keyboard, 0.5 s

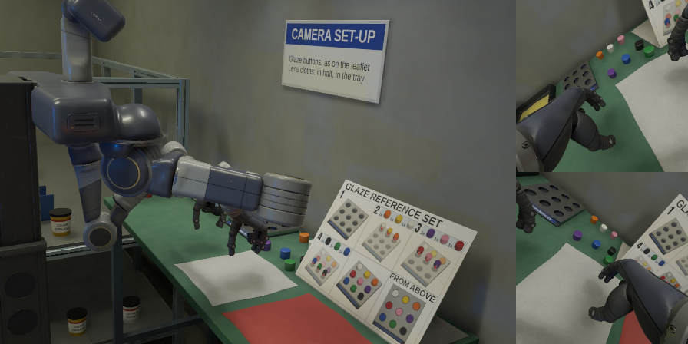R -4 539 1211, -10 99 3, 83 7 55, 60, tips 15 10 125, 24 84 126, 6 84 126, -10 40 66, -21 39 59. L -116 539 1379, -2 99 -10, -84 -7 -54, 60, tips 15 -9 125, 24 -84 125, 6 -84 126, -10 -40 66, -22 -40 59. Base. Camera 627, 2 26 97, 100 -6 0

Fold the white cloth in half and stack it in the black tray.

B -20 -60 -2.3
